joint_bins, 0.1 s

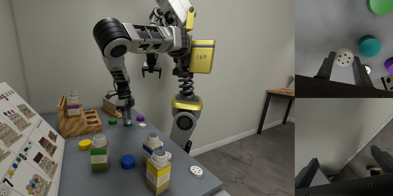R joints 142 -7 -132 135 -60 67 0, 254 -164 252, 12 -64 -76, -98 -19 0, 110. L joints 81 63 -122 127 68 -64 69, 260 246 56, -13 0 -99, -1 -100 0, 37. Torso joints 487. Base. Camera -21 835 344, 28 -93 -25, -95 -30 4

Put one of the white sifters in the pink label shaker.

128 128 128 128 128 128 128 255 135 126 135 121 142 121 119 63 128 128 128 128
